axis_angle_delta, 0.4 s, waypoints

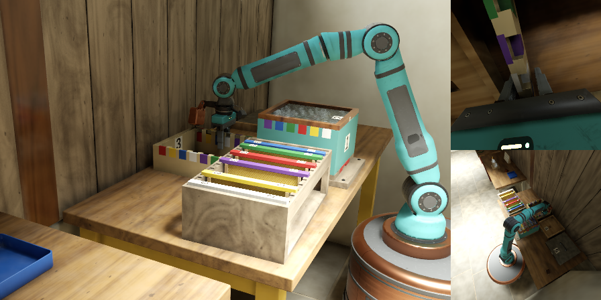R 816 -24 43, 0 1 -100, 37 93 1, 36. Camera 674 1708 609, 7 -94 -32, -100 -9 3

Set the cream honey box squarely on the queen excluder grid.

position: 0.0 0.0 0.0; rotation: 0.01 0.09 -1.00 0.5; gripper: 0.0
